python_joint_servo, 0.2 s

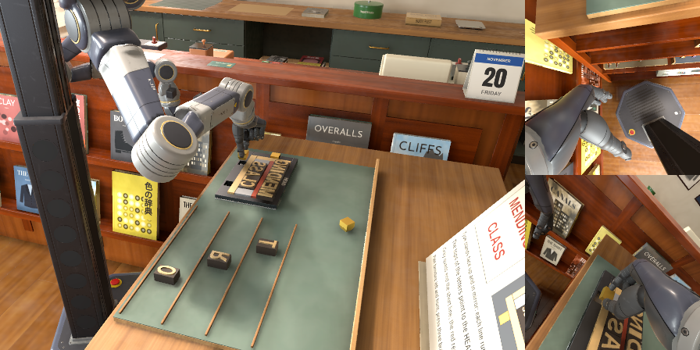R joints 56 55 -107 108 58 -49 -11, 383 -49 69, 1 3 -100, 40 91 3, 8, tips 15 31 124, 15 63 125, 7 45 63, -10 43 56, -22 42 51. L joints 20 -42 -15 125 0 -80 0, 164 126 -10, -52 -22 -82, -84 -4 54, 96, tips 15 12 123, 21 -106 124, 4 -106 125, -13 -107 122, -28 -104 102. Torso joints 673. Base. Camera 263 -1153 645, 13 85 -51, 99 -14 3
right.servo_j([0.983, 0.952, -1.862, 1.883, 1.018, -0.861, -0.192])
right.gripper.move(0.008)
right.move_thumb(0.015, 0.031, 0.124)
right.move_index(0.015, 0.063, 0.125)
right.move_middle(0.007, 0.045, 0.063)
right.move_ring(-0.010, 0.043, 0.056)
right.move_little(-0.022, 0.042, 0.051)
left.servo_j([0.344, -0.736, -0.265, 2.176, -0.007, -1.391, 0.007])
left.gripper.move(0.096)
left.move_thumb(0.015, 0.012, 0.123)
left.move_index(0.021, -0.106, 0.124)
left.move_middle(0.004, -0.106, 0.125)
left.move_ring(-0.013, -0.107, 0.122)
left.move_little(-0.028, -0.104, 0.102)
torso.move(0.673)
base.move(0.000, 0.000, 0.000)

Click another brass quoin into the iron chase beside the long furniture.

right.servo_j([0.992, 0.934, -1.891, 1.868, 0.990, -0.834, -0.209])
right.gripper.move(0.000)
right.move_thumb(0.020, 0.067, 0.108)
right.move_index(0.022, 0.029, 0.108)
right.move_middle(0.007, 0.044, 0.063)
right.move_ring(-0.011, 0.043, 0.055)
right.move_little(-0.021, 0.042, 0.051)
